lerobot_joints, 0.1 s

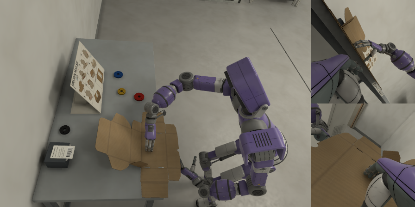R joints 100 31 -84 76 104 -55 -55, 550 -40 796, 1 1 -100, 3 100 1, 96, tips 15 -12 123, 21 106 124, 4 107 125, -13 107 121. L joints 8 11 -5 88 130 -60 -41, 325 36 744, -2 -99 12, -99 0 -14, 96, tips 15 12 123, 22 -105 124, 4 -106 125, -12 -107 122. Torso joints 374. Base. Camera 684 690 2054, -11 -63 -77, -99 4 11
{"right_j1.pos": 100.1, "right_j2.pos": 30.9, "right_j3.pos": -84.3, "right_j4.pos": 75.7, "right_j5.pos": 104.5, "right_j6.pos": -55.3, "right_j7.pos": -55.1, "right_grip.pos": 100, "right_thumb_x.pos": 14.8, "right_thumb_y.pos": -12.0, "right_thumb_z.pos": 122.6, "right_index_x.pos": 20.8, "right_index_y.pos": 106.3, "right_index_z.pos": 124.0, "right_middle_x.pos": 3.9, "right_middle_y.pos": 106.6, "right_middle_z.pos": 125.1, "right_ring_x.pos": -12.9, "right_ring_y.pos": 107.0, "right_ring_z.pos": 121.2, "left_j1.pos": 7.6, "left_j2.pos": 10.5, "left_j3.pos": -5.4, "left_j4.pos": 87.7, "left_j5.pos": 129.9, "left_j6.pos": -59.7, "left_j7.pos": -40.9, "left_grip.pos": 100, "left_thumb_x.pos": 15.0, "left_thumb_y.pos": 12.5, "left_thumb_z.pos": 122.9, "left_index_x.pos": 21.5, "left_index_y.pos": -105.4, "left_index_z.pos": 124.2, "left_middle_x.pos": 3.8, "left_middle_y.pos": -106.2, "left_middle_z.pos": 125.2, "left_ring_x.pos": -12.4, "left_ring_y.pos": -106.9, "left_ring_z.pos": 121.7, "t1.pos": 374.4, "forward.pos": 0.0, "left.pos": 0.0, "turn_left.pos": 0.0}

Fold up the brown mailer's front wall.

{"right_j1.pos": 100.5, "right_j2.pos": 29.4, "right_j3.pos": -86.1, "right_j4.pos": 74.1, "right_j5.pos": 102.4, "right_j6.pos": -55.6, "right_j7.pos": -53.0, "right_grip.pos": 100, "right_thumb_x.pos": 14.9, "right_thumb_y.pos": -11.9, "right_thumb_z.pos": 122.6, "right_index_x.pos": 20.8, "right_index_y.pos": 106.4, "right_index_z.pos": 124.3, "right_middle_x.pos": -0.9, "right_middle_y.pos": 104.9, "right_middle_z.pos": 127.1, "right_ring_x.pos": -13.6, "right_ring_y.pos": 106.4, "right_ring_z.pos": 121.4, "left_j1.pos": 10.8, "left_j2.pos": 9.6, "left_j3.pos": -6.4, "left_j4.pos": 86.1, "left_j5.pos": 128.4, "left_j6.pos": -57.9, "left_j7.pos": -39.9, "left_grip.pos": 100, "left_thumb_x.pos": 15.0, "left_thumb_y.pos": 12.6, "left_thumb_z.pos": 123.1, "left_index_x.pos": 21.5, "left_index_y.pos": -105.7, "left_index_z.pos": 124.8, "left_middle_x.pos": 3.8, "left_middle_y.pos": -106.4, "left_middle_z.pos": 125.2, "left_ring_x.pos": -12.5, "left_ring_y.pos": -107.5, "left_ring_z.pos": 122.0, "t1.pos": 373.9, "forward.pos": 0.1, "left.pos": 0.1, "turn_left.pos": 0.0}
